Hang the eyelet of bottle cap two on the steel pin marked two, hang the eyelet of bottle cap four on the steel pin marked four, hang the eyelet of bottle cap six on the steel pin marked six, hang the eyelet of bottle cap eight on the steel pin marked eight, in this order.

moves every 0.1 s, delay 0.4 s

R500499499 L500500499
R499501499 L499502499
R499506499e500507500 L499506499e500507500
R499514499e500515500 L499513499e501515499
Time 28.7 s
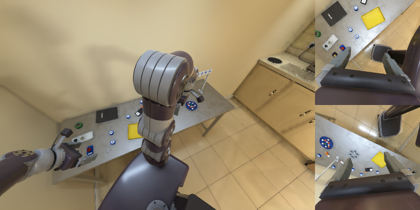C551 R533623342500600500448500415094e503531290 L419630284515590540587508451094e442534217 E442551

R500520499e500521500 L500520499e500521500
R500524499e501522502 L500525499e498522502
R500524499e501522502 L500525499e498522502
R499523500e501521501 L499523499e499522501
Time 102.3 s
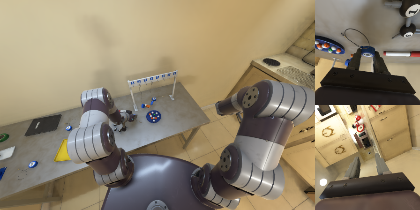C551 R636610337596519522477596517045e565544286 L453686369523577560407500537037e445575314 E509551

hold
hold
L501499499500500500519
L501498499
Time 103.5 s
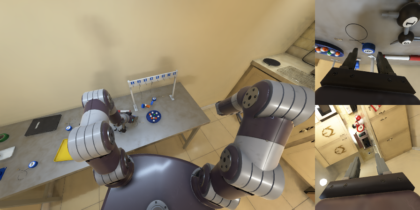C551 R636610337596519522477596517045e565544285 L452686367523577560407500537056e444575313 E509551

L493487481
L495492488
L497496494
L499498497
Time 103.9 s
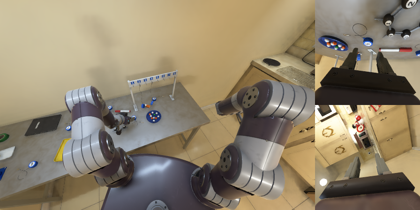C551 R636610337596519522477596517045e565544286 L448674357523576560407500537056e442564304 E509551

hold
hold
hold
hold
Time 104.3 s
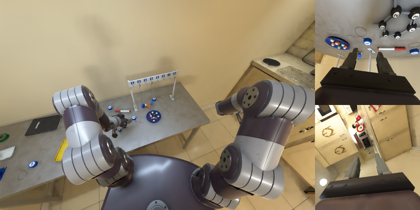C551 R636610337596519522477596517045e565544286 L446671352524577560407500537056e441560299 E509551

hold
L499500500
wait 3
L501500499499498500500
L502501500497494499495
L504502502495489498500
L506502503493485498494
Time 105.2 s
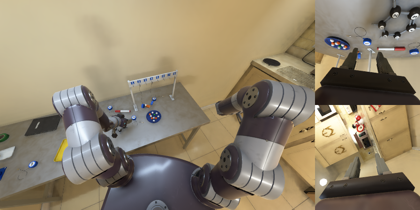C551 R636610337596519522477596517045e565544286 L445671352524577560407500537056e441560299 E509551

L508504503491480498500
L509505504490475497494
L510505505490472497500e524499506
L511506504491471498494e523499509
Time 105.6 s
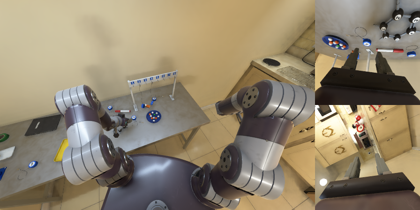C551 R636610337596519522477596517045e565544286 L446671352520579558404503528051e443559300 E509551

Re501500500 L511506503493472498500e522499515
Re500500499 L511505502494474499500e520497523
L510505502495474500494
L509506501496471501500
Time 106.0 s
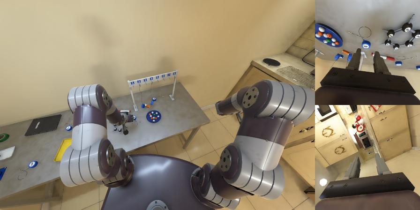C551 R636611337596519522477596517045e565544286 L449674354503586551401508493039e452559301 E509551

L510507501497469502494
L511506501498469502500
L511506501499469503495
L511506501500468505500
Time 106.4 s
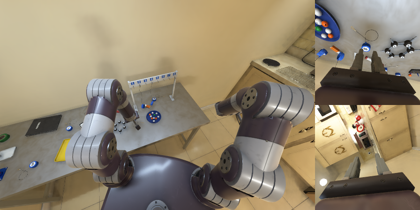C551 R636612337596519522477596517045e565545286 L454678356486591540411506455027e461559311 E509551

L512507500501469506500
L512508500502472506500
L511508500502476505500
L510508501502481504500
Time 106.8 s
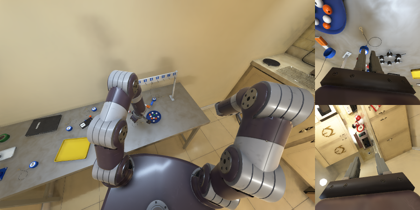C551 R636612337596519522477596517045e565545285 L458680357467591526439501420016e473561322 E509551

L508507500502487503500
L506506500502492502500
L503504500
hold
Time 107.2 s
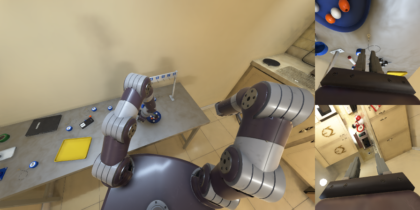C551 R636612336596519522477596517045e565545285 L463684357451587510477499403016e482569327 E509551

L500499499500500500500
hold
hold
L498501499
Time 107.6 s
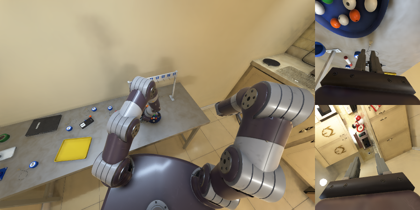C551 R636612336596519522477596517045e565545285 L466687358447585505490500400016e486574329 E509551

L497502499
L497503499500501500500
L497504499
L497504499500501500500
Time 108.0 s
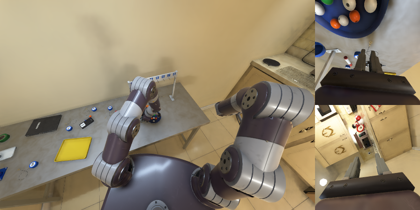C551 R636612336596519522477596517045e565545285 L467687358447585505490500400016e486574329 E509551

L497504498
L496504498500501500500
L496504499
L497504499501501500500
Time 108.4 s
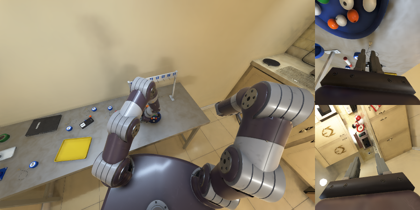C551 R636612336596519522477596517045e565545285 L466688358447585505489500401016e486575330 E509551

L497504499501501500500
L498504498
L498503499
L499502499
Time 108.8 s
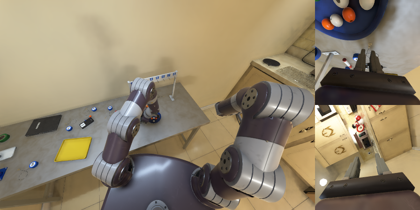C551 R636612336596519522477596517045e565545285 L464690357447585506488500401016e486576331 E509551

L499502499
L500503499500501500500
L499499499500500500500
hold
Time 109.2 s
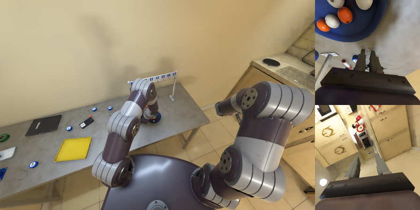C551 R636612336596519522477596517045e565545285 L464692357447585507487500401016e486578331 E509551

hold
hold
L500499499
hold
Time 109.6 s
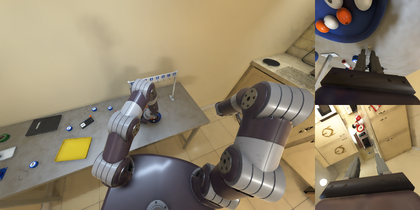C551 R636612337596519522477596517045e565545286 L464692357447584507487500401016e486578332 E509551

hold
L501500499
L503500499500501500500
hold
L501499499500500499484
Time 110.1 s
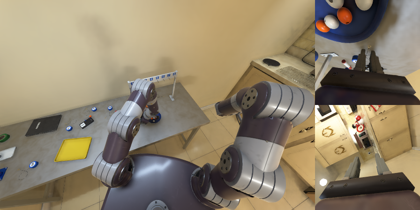C551 R636612336596519522477596517045e565545285 L464692357447585507487500401016e486578331 E509551

hold
hold
hold
hold
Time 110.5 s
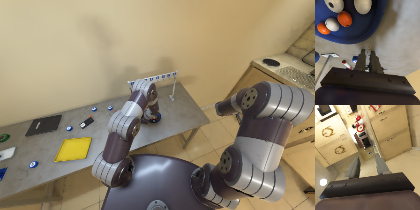C551 R636612336596519522477596517045e565545286 L465692357447585507487500401016e487578331 E509551

L499497499
L498493499
L496485500501499500500
L495478501502498500500
L493471501505496500500
L490464502507494500500
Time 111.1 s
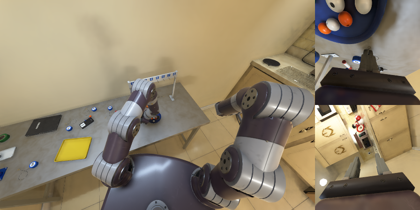C551 R636612336596519522477596517045e565545285 L465692357448585507487500401002e486577331 E509551

L488457503510492499500
L486452504513490498500
L485450504516488498500
L485449504518487497500
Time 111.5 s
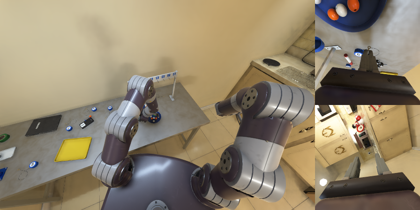C551 R636612336596519522477596517045e565545285 L463684358448585509490504401002e484570328 E509551

L486449504519486496500
L487448504519485496500
L488448503519486495500
L491448502519486494500
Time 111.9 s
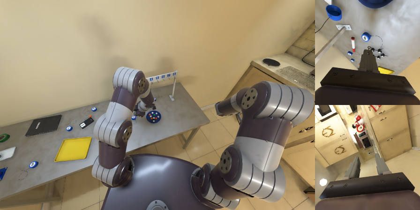C551 R636612336596519522477596517045e565545286 L458664359449584518504523403002e477555317 E509551

L493451500517487494500
L495456500516488494500
L497464500513491494500
L499470499510493495500
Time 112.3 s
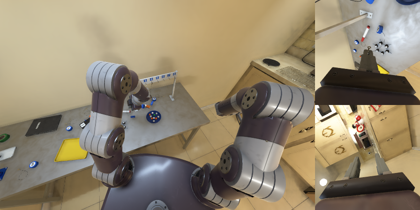C551 R636612337596519522477596517045e565545286 L453643361450581531525547416002e469542302 E509551

L499479498507495497500
L500486498505496498500
L500492499503498499500
hold
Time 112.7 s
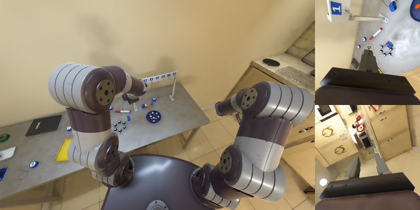C551 R636612337596519522477596517045e565545286 L451624362451577541543562434002e465535287 E509551

hold
hold
hold
L502500500501499499500
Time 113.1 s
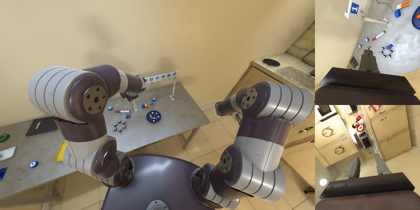C551 R636612337596519522477596517045e565545286 L451618362452575544549565442002e463534282 E509551

L505500501503498499500
L510500503505497497500
L516500505507496496500
L521500507509494494500
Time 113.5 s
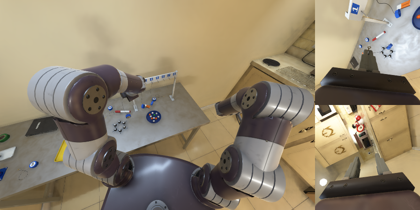C551 R636612337596519522477596517045e565545286 L451618362451575544549565442002e463534282 E509551

L526501509512493492500
L532502512514492490500
L537502514516491489500
L542503516518490487500
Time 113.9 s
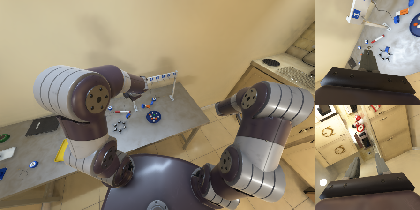C551 R636612337596519522477596517045e565545286 L455618363452574547553567449002e465534283 E509551

L546504518520489485500
L549505519521489483500
L550506520521489482500
L549506521520490481500
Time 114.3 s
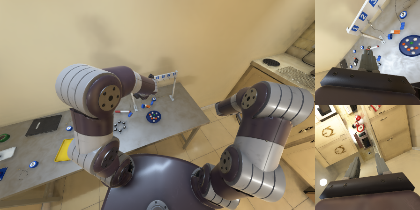C551 R636612337596519522477596517045e565545286 L468619369455570555568567470002e470536288 E509551

L546507522520491481500
L541509523519492481500
L535510524517493483500
L529509523515494485500
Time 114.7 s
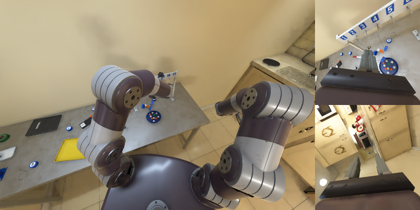C551 R636612337596519522477596517045e565545286 L489621377460562567584554501002e480542295 E509551

L524508521513495486500
L517508519510496489500
L512507517508497491500
L507505515507498493500
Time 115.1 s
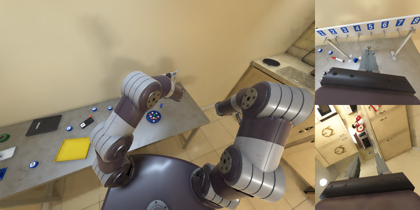C551 R636612337596519522477596517045e565545286 L507625387465552578593527524002e491551302 E509551

L502505513505499495500
L498504510
L497502506501500499500
hold
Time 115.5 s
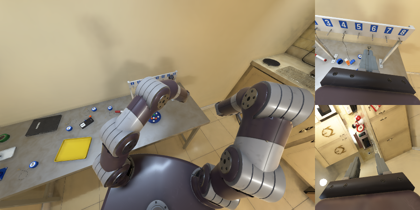C551 R636612337596519522477596517045e565545286 L515629394467546582594508533002e497559307 E509551

L498499500
hold
hold
hold
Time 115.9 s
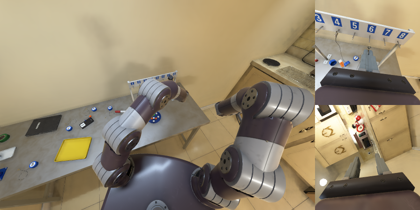C551 R636612336596519522477596517045e565545285 L516631400469544584594500535002e498563310 E509551

hold
hold
L498499499
hold
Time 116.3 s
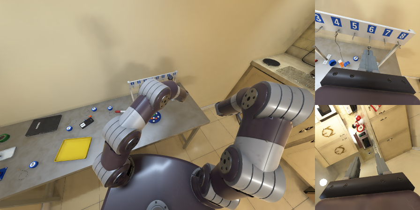C551 R636612337596519522477596517045e565545286 L516631400469544584594500535002e498563310 E509551

hold
hold
hold
hold
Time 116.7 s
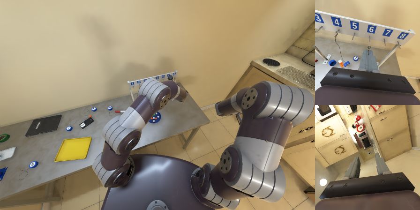C551 R636612337596519522477596517045e565545285 L516631400469544584594500535002e498563310 E509551

hold
L497499501
L497498503
L497498504
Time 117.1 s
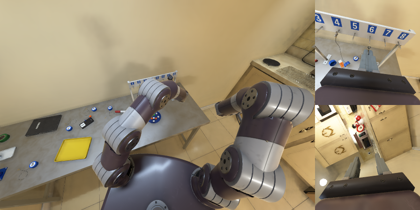C551 R636612337596519522477596517045e565545285 L516631400469544584594500535002e498563310 E509551

L496499504
L496499504
L497499504
L498499504
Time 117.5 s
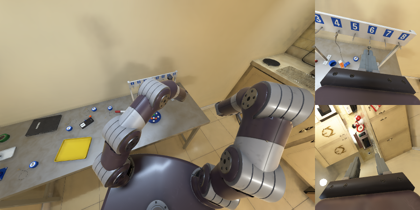C551 R636612337596519522477596517045e565545286 L515631401468544584594500535002e498563311 E509551

L498499503
L497499502
L497499502
hold
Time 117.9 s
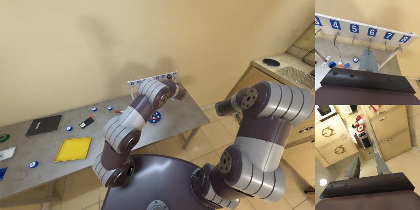C551 R636612336596519522477596517045e565545285 L514631403468544584594500535002e497563312 E509551

hold
hold
hold
L498499500
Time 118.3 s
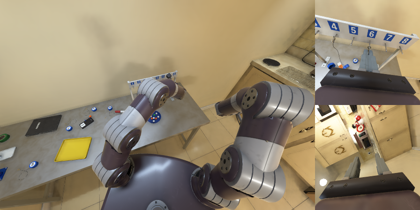C551 R636612336596519522477596517045e565545285 L514631405469544584594500535002e497564313 E509551

L498499502
L498499504
L497499504
L497499503
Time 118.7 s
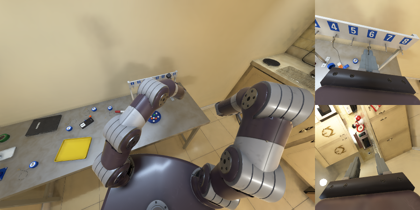C551 R636612336596519522477596517045e565545285 L514631405469544584594500535002e497564313 E509551

L498499502
L499499501500500500514
hold
hold
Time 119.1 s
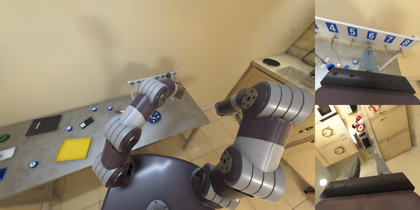C551 R636612336596519522477596517045e565545285 L513631407468544584594500535002e497565314 E509551

hold
L499499498
L500498495
L502498489500500500514
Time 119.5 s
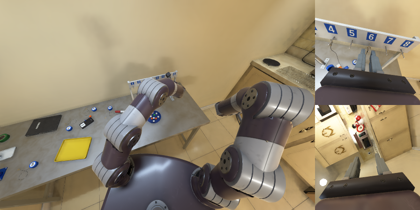C551 R636612336596519522477596517045e565545285 L513631408468544584594501535016e497565314 E509551

L506496480
L509494473500500500522
L510495469
L509495470
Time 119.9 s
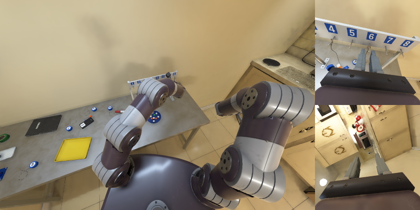C551 R636612336596519522477596517045e565545285 L513631407468544584594500535016e497565314 E509551

L506496477
L504497485
L501499493
hold
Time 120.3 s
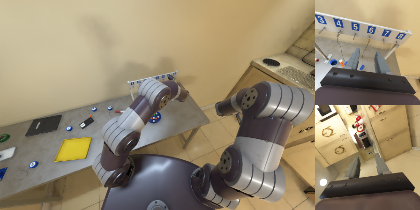C551 R636612336596519522477596517045e565545286 L517630397469544584594501535045e498561308 E509551

hold
L495499497499502501500
L491501494498504504500
L483504490496506508500
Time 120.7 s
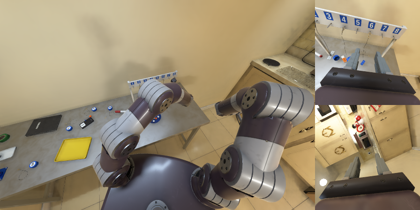C551 R636612337596519522477596517045e565545286 L519629390469544584594501535045e499559304 E509551

L476507487494509512496
L469510484491512516500
L463512481490515519500
L460513479489517521500
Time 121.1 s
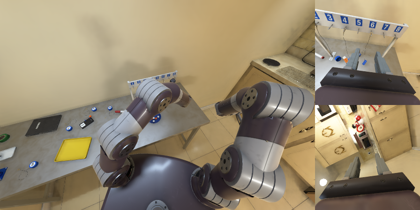C551 R636612337596519522477596517045e565545286 L517629389470544585595505531045e498558304 E509551

Re500500499 L458514478489518522496e479486495
L457515478490518522500
L458514478491518522497
L458514479491519522500
